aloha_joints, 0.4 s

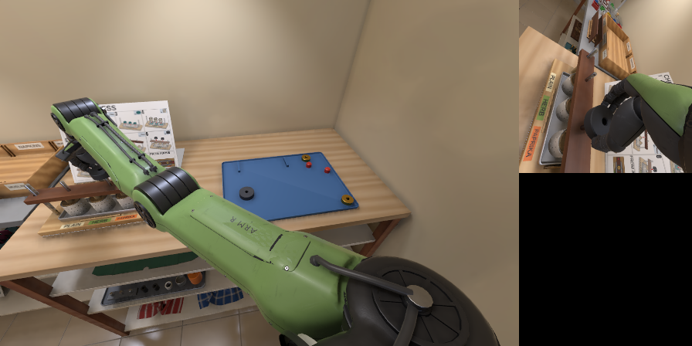R joints 78 -18 33 -72 -27, 759 51 1055, 15 -18 -97, 78 63 1, 49, tips 15 14 124, 24 78 126, 7 78 125, -10 43 55. Torso joints 668. Base. Head -38 41. Camera 117 -52 1431, 59 -46 -66, -61 -79 0
[1.359, -0.306, 0.578, -1.262, -0.479, 0.51, 0.015, 0.014, 0.124, 0.024, 0.078, 0.126, 0.007, 0.078, 0.125, -0.010, 0.043, 0.055, 0.668, 0.000, 0.000, 0.000, -0.661, 0.721]

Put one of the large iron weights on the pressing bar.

[1.320, -0.305, 0.600, -1.245, -0.482, 0.36, 0.018, 0.049, 0.115, 0.022, 0.060, 0.122, 0.006, 0.060, 0.120, -0.010, 0.043, 0.055, 0.668, 0.000, 0.000, 0.000, -0.658, 0.722]
